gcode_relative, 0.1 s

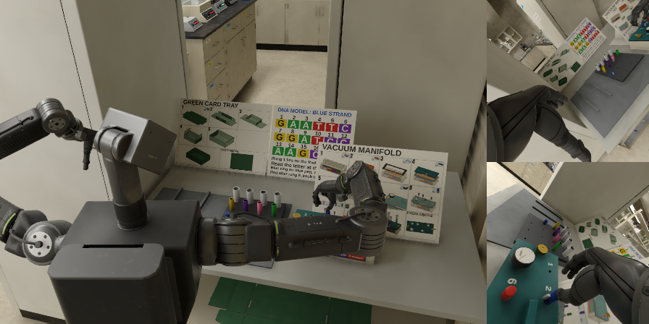R 489 -462 931, 10 10 -99, 65 74 14, 24, tips 12 22 104, 20 58 105, 5 59 105, -8 33 55, -18 33 50. L 397 208 1173, 0 0 -100, -91 42 0, 81, tips 13 10 103, 18 -89 104, 3 -90 105, -11 -90 102, -24 -88 86. Base. Camera -674 -291 1780, 86 6 -50, 5 -100 -4

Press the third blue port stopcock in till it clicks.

T1 G91 G1 X0.2 Y0.0 Z5.2 A0.0 B0.0 C0.0 S44.6
T2 G91 G1 X0.4 Y0.2 Z-0.2
